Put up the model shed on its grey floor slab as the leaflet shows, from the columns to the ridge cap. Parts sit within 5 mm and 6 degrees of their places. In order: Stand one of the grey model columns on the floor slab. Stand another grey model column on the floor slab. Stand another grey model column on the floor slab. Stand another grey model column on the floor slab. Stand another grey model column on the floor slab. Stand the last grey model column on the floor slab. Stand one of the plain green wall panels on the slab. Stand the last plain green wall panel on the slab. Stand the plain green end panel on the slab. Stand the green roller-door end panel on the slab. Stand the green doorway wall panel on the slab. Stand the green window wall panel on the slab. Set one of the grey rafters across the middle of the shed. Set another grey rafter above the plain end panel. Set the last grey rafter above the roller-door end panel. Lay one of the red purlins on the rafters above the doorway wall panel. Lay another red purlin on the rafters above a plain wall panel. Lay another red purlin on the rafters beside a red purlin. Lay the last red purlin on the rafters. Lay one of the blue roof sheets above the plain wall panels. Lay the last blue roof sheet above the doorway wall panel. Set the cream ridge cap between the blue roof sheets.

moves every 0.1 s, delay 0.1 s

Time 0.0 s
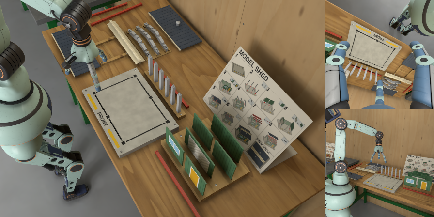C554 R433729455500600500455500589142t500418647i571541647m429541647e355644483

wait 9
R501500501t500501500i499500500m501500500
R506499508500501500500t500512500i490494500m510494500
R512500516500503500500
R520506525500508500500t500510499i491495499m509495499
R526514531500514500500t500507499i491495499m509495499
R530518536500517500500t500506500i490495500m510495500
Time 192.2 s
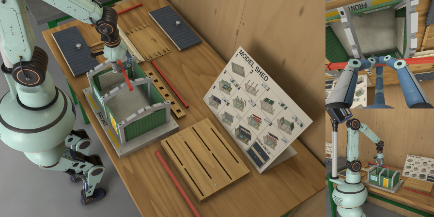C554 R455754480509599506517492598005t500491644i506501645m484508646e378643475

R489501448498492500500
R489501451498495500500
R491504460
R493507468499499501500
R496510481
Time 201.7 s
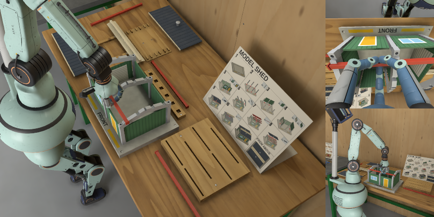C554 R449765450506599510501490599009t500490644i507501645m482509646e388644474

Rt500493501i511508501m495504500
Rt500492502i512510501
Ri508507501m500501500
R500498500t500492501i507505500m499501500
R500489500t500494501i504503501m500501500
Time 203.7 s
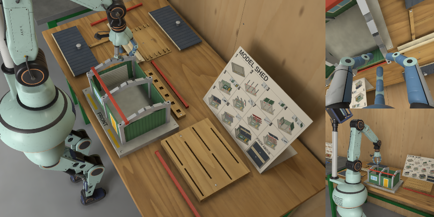C554 R458756509505600506542493590035t500475647i522513647m478513646e388645477

R505507556501513501500
R502507555501513501500
R499507555500514500500
R496507557500514500500
R492507556501513501500
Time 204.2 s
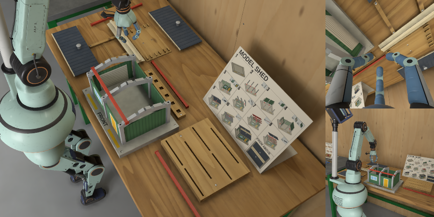C554 R460760538505600503564495577035t500475647i522513647m478513646e400649488

R489507555501513501500
R485507554501514501500
R482507554500514501500
R479507552500513500500
R478507551500513500500
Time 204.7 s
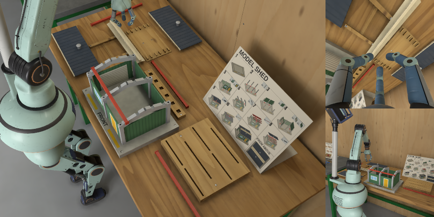C554 R452763567504600501581496559035t500475647i522513647m478513646e406656504

R477507550501513500500
R477507551501513501500
R477506551500513501500
R477506551500514500500
R477507550500513500500
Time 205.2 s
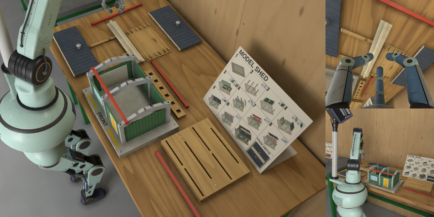C554 R439766594503600499593497537035t500475647i522513647m478513646e406666522

R477507550500513500500
R479509548500513500500
R481513543500512500500
R484520534500510500500
R488527526500509500500
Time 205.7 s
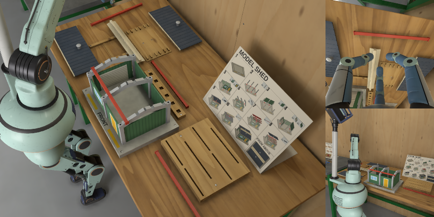C554 R428771620503600496599498514035t500475647i522513647m478513646e403682541

R493535517501507500500
R496540510501505500500
R498538504501503500500
R499533501500502500500
R500524499
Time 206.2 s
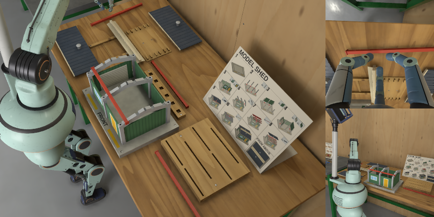C554 R425790626502600496600498503035t500475647i522513647m478513646e402697550

R501515500
hold
R500501500
hold
hold
hold
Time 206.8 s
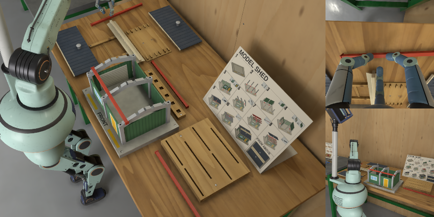C554 R425796626502600496600498503035t500475647i522513647m478513646e403700551

R500505501
R500510502500499500500
R500514503
R500516502
R500513500
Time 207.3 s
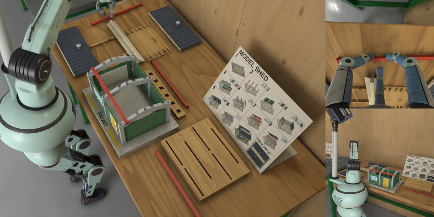C554 R425800627502600496600498504035t500475647i522513647m478513646e403703553

R500509499
hold
hold
hold
Rt500505500i495497500m504497500
hold
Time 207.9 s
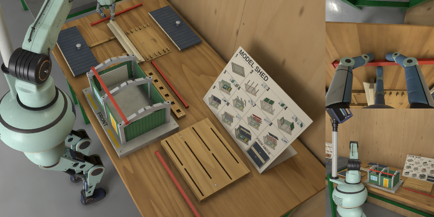C554 R425803627502600496600498504035t500475647i522512647m478513646e403705553

Rt500505500i495497500m504498500
Rt500505500i495497500m504498500
Rt500505500i495497500m504498500
Rt500505500i495497500m504497500
Rt500505500i494497500m504497500
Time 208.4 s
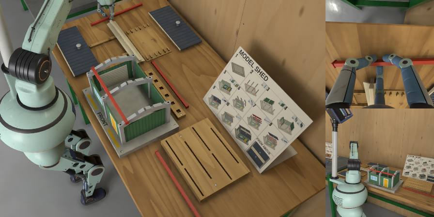C554 R425803627502600496600498504018t500484647i514508647m484509647e403705553

Rt500505500i494497499m500500499
Rt500500499i493497499m500500499
Ri493497498
Rt500498500i494497499
Rt500504499i493497496m507497497
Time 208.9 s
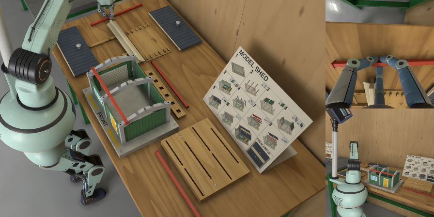C554 R425803627502600496600498504014t500486646i509504647m482509647e403705553

Rt500513494i483491489m518491491
Rt500520488i475487479m527486482
Rt500519488i473487478m529485480
Ri474488479m529485480
R500499500i475489480
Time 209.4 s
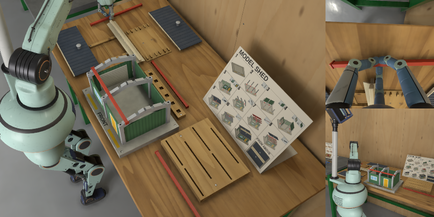C554 R425804627502600496600498504005t500491644i506501645m484508646e403705553

R500492501
R500484499
R502477493m528484480
R506473484500502500500
R511473471500507500500
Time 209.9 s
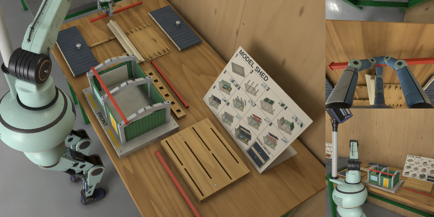C554 R425796625503600496600498503005t500492644i506501645m484508646e403701552

R515476461500512500500
R517480454500515500500i475489481
R517483453500516501500
R518484453500517501500
R518485454499518501500
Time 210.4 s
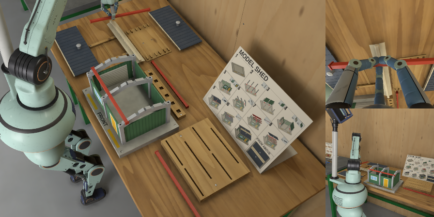C554 R434785603501600497598498479005t500492644i506501645m484508646e407680537

R518486453499518501500
R517486453499518500500
R518485453499518500500
R518485453499518501500i475490481
R518485454499517501500
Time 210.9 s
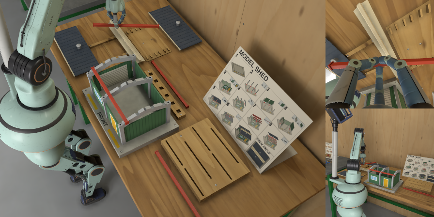C554 R443777577499600497585499448005t500492644i506501645m484508646e409665519

R518485453498518500500
R518485453498518500500
R518485453498517501500
R517485454498517501500t500518488i475491482m528484480
R517486454498518500500
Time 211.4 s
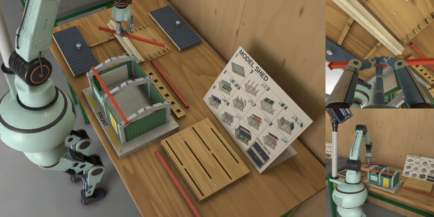C554 R453769552496600496564499423005t500492644i506501645m484508646e409657503

R518485453498518500500
R518486454498517500500
R518485453498517500500
R518485454498517501500
R518486454498517501500
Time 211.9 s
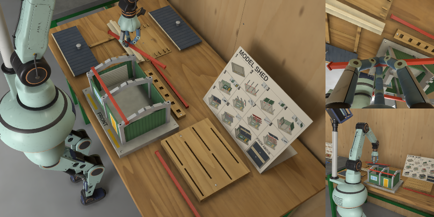C554 R462761527494600496535498406005t500492643i505501645m484508646e406651491

R518486453498517500500
R518485453498518500500
R518486454497517500500
R518490455497514500500
R516495459498510500500t500517490i475487479m529485481
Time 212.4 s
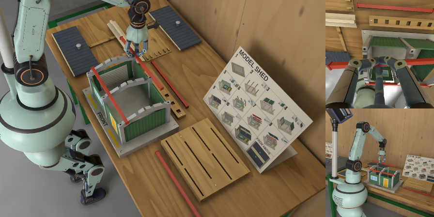C554 R472754502492600495504496400005t500492643i505501645m484508646e405649483

R512504470499505500500
R508512480499502500500
R504514490
R502512497i474488479
Rt500517489
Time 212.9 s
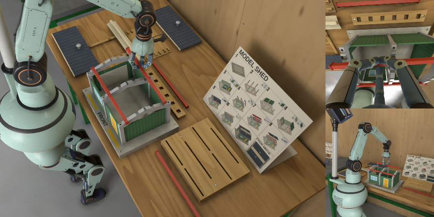C554 R477758490491599495496495400005t500492644i506501645m484508646e409651480

R500502500m528484480
hold
hold
hold
R503501499499500499500
R506504498498500498500
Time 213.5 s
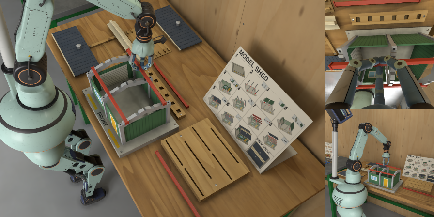C554 R477759490491599495496494400005t500492644i506501645m484508646e410651480

R505506499498500499500
R502506500
R500507500
R500507500
R500505500
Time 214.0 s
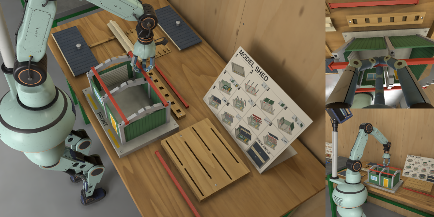C554 R479762489492599493496492400005t500492644i506501645m484508646e412652481

hold
R500501500
hold
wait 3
R498497499503499494500
R496494499506499488500
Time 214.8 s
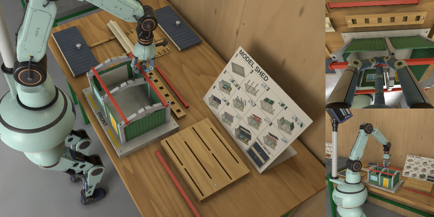C554 R479763489492599493496492400005t500492644i506501645m484508646e413652481

R492495501508499484500
R490498504508500485500
R493501503505500491500
R497503501502500497500
R499504499500500500500
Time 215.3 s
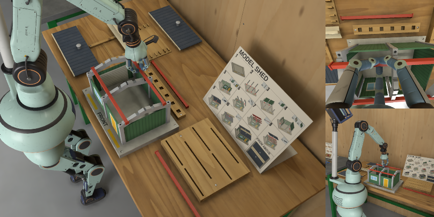C554 R476761490515599504497505400005t500492644i506501645m484508646e399647478

R498503498499500502500i474489479m528484480
R499502499496500507500
R501503501493500512500
R504504502492500514500
R504503502492500514500
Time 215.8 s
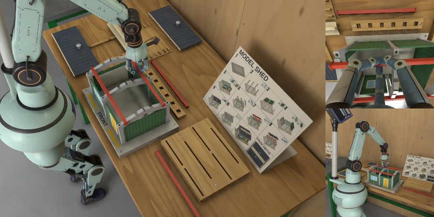C554 R475763490506600499497499400005t500492644i506501645m484508646e404648479

R502502501495500508500
hold
hold
hold
Rm528483480
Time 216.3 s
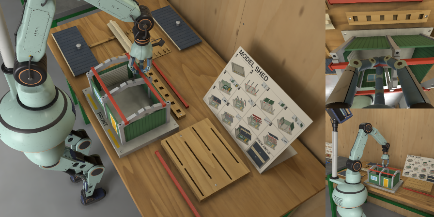C554 R476764490493599492497492400005t500492644i506501645m484508646e411652481

hold
hold
R500500500
hold
R500502500500500501500
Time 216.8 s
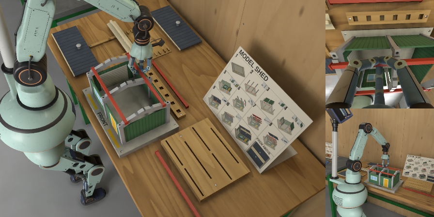C554 R476764490493599492497492400005t500492644i506501645m484508646e411651481

Rt500511494i483493489m518489490
R500501500t500502499i497499499m503498499
Rt500498500i501501500m499501500
R500501500t500496500i503502500m497502500
Rt500493500i509506500m495503499
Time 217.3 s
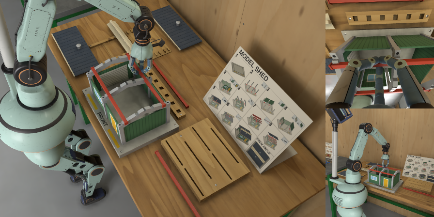C554 R476764490493599492498492400009t500490645i507501646m482509647e412652481

Rt500492501i512509500m495504499
Rt500493502i510508501m498502500
Ri505504501m503499500
R500496500t500493501i505504501m500501501
R500488500
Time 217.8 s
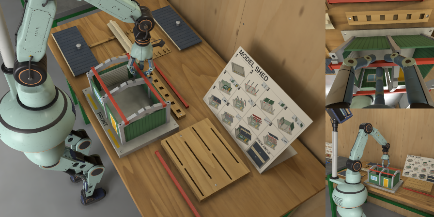C554 R476765490493599492498492400028t500481646i518510646m478512646e412652482

R501480501
R502478503t500498500
R506483507
R512497513
R518512518501500500500
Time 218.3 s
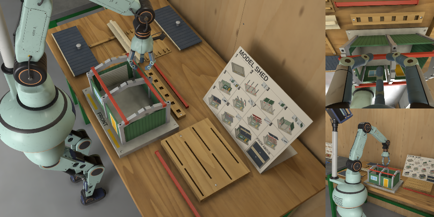C554 R477756492493599492498492400035t500474646i522513646m478513647e408650481

R522524522502500499500
R524531524
R525534525502500499500
R525536526502500498500
R525537526502500498500
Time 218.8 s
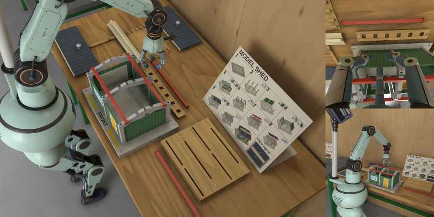C554 R489768503493600494497494400035t500474646i522513646m478513647e423659487

R523536525502500498500
R521537522502500498500
R517536518
R511531511
R506524506501500499500
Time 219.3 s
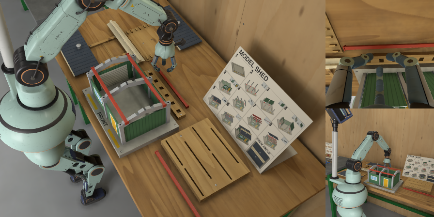C554 R500788516495600496497496400035t500474646i522513646m478513647e438673495

R502516502
R501510501
R500505500
hold
hold
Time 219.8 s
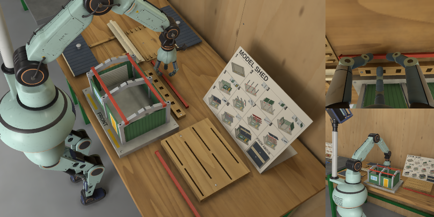C554 R502796518495600497497497400035t500474646i522513646m478513647e442678497

hold
hold
R500504501
R500509501
R500514501
R500516500
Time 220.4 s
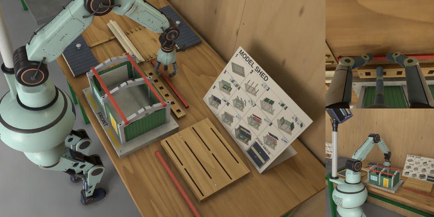C554 R502798518496600497497497400035t500474646i522513646m478513647e443679497

R500513500
R500509500
R499506500
Rm497502501
Rt500505500i496498500m502499501
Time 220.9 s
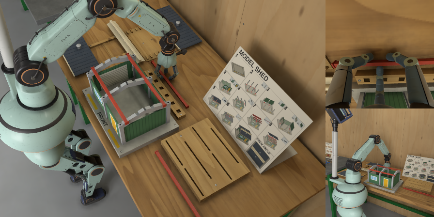C554 R502803518495600497497497400033t500474646i522513646m481511646e445682498

hold
Rt500505500i496497500m502498501
Rt500505500i496497500m503498501
Rt500504500i496497500m503498500
Rt500505500i496498500m504497500
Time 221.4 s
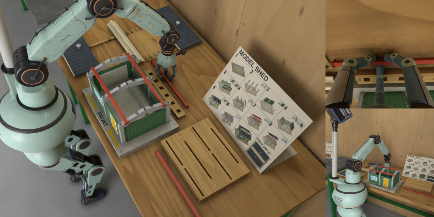C554 R502803518495600497497496400022t500481646i517510647m484509647e445682498

Rt500505500i495498500m499500500
Rt500499500i495498500
Ri494497500
Ri494497499
Ri493497499
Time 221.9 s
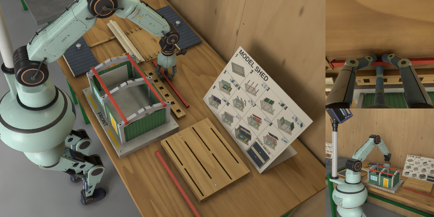C554 R502803518496600497497497400017t500482647i513506648m485508646e445682498

Ri492497499
hold
Rt500501500i495499498m501500500
Rt500509496i485493491m512494494
Rt500517491i475487482m522489487
Rt500521488i469485475m528485480
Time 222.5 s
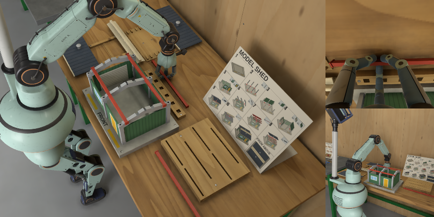C554 R502803518496600497497497400013t500485646i510503648m485507646e445682498

Rt500517490i474491480m528485479
R500499500t500517491i474493482m528484480
R500493499m527484481
R500485499t500514492i477495485m524485483
R499474500t500509495i481498490m520486487
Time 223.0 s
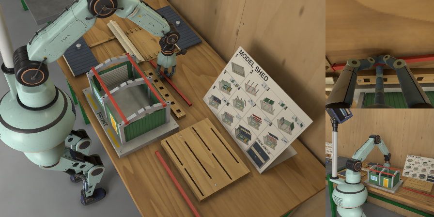C554 R502802518496600497497497400006t500490644i506499645m486508646e445682498

R500465500
R500456500500500501500i481499489
R499452499t500510494
R495453495499500501500t500511494i479498488m522485485
R490457490t500513492i477497486m524483482
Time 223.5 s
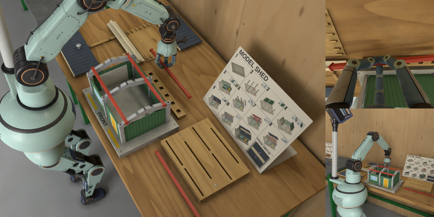C554 R502783518495600497497497400007t500489644i506499645m485508646e437672495

R482463483499501502500t500515490i475496483m527482479
R476468477t500516490i474495482m528481478
R471474471t500514491i476497485m526483480
R466479467499500502500t500516490i474496483m527482479
R464481466
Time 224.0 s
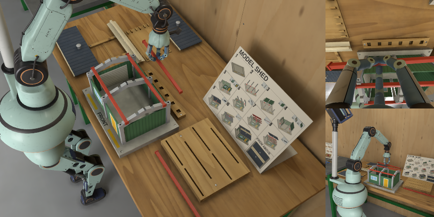C554 R491764508494600497496496400006t500490643i506499645m485507646e423659488

R464482466
R465483466499500502500i474497483
R466485467
R471491472
R478497479t500515491i474488479m529485480
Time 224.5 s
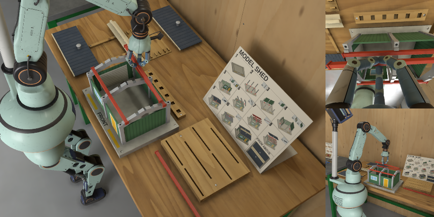C554 R472754489492600496496496400006t500490643i506500645m485507646e404648479

R488503488499500501500
R496507495t500513493i476490482m526487483
R499506499t500511494i478493485m522487486
Rt500509495i480494487m519488488
Ri480495487
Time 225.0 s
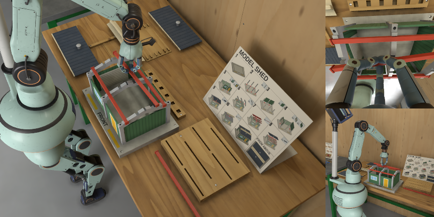C554 R466755483491600495496495400006t500490644i506499645m486508646e399647478

hold
Rm519488488
hold
Rm519487488
hold
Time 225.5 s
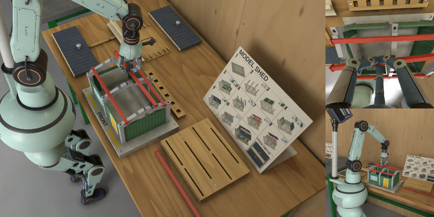C554 R466755483491599495496495400007t500489644i506499645m485508646e399647478

R501501500499501500500
R503503499497503499500
R505504499496505498500i480496487
R504505499497504498500
R501505499
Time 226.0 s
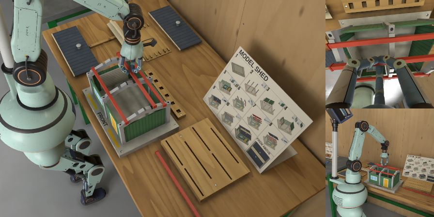C554 R467757483492599492491491401007t500489644i506499645m485507646e400647478

R500506499
R500506500
R500505500i479496487
R500503500
Rt500511494i478495486m521486486
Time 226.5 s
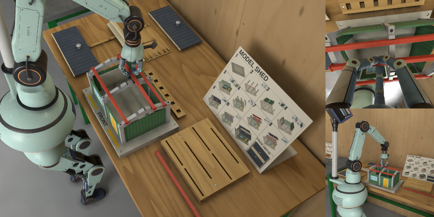C554 R468759483493599491491490401006t500489644i506499645m485507646e402648478

Rt500513493i476494483m523485484
Rt500515491i473493480m526483481
Rt500516490i472492479m527483480
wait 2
R499498499503499494500
R497495499506498487500
R493495501508498485500t500513493i475494483m524484483
R490497503509499485500t500510494i478496486m520486486
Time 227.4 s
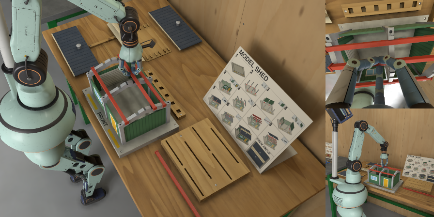C554 R468759482502600495491496400006t500490643i506499645m485507646e396646477

R493501502506500490500t500509495i479497487m519486487
R497503500
R499504499499500501500
R498503498498500503500
R499503499496500507500t500511494i478496486m521486486
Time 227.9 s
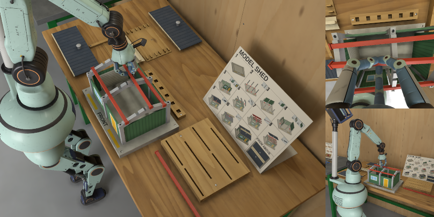C554 R465759483516599503492505400006t500489643i506499645m485507646e386644476

R502504501494500512500t500513493i476495484m524485484
R504504502492500514500t500512494i477496485m522485485
R504503502492500513500t500510495i479497487m520487487
R503502501495500508500
hold
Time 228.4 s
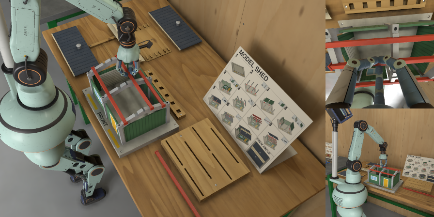C554 R465760483496600492493492401006t500489644i506499645m485507646e398647478

Ri479498487
Rm519486487
hold
hold
R499501501t500511494i478497486m521485486
R499502501t500509495i482497489m517488489
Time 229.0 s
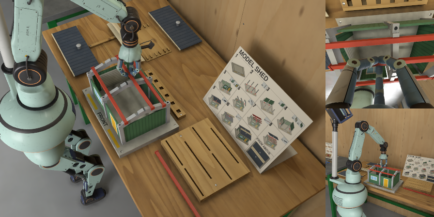C554 R465761483494599491493490401006t500489644i506499645m485507646e400647478

R500502500t500503499i494499497m506496497
Rt500499500i501501500m499500500
Rt500497500i503502500m497501500
Rt500495500i504503500m496502500
Rt500494501i512510501m496503500
